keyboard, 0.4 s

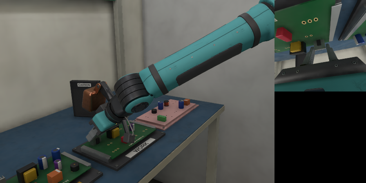R -144 337 689, -57 71 42, -59 0 -80, 39. Camera 391, -1 28 96, 100 4 0

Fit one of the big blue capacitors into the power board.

> d2 r31 w4 q1
